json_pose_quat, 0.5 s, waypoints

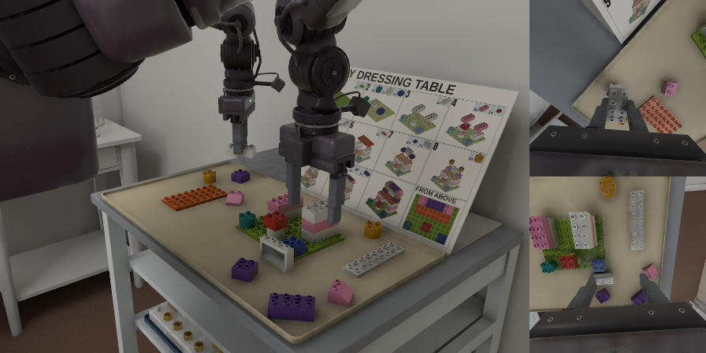R 441 -131 114, 1 0 -100, 2 -100 0, 74. L 589 248 91, 1 0 -100, -78 -62 -1, 31. Base. Camera -59 -610 422, 60 72 -35, 77 -64 0
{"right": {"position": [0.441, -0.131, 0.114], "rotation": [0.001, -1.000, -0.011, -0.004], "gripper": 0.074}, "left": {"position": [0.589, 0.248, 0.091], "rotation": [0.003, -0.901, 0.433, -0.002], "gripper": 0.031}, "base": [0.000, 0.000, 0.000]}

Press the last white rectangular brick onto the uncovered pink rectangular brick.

{"right": {"position": [0.406, -0.156, 0.111], "rotation": [-0.001, -1.000, -0.018, 0.000]}, "left": {"position": [0.556, 0.124, 0.094], "rotation": [0.000, -0.978, 0.208, 0.000], "gripper": 0.000}}
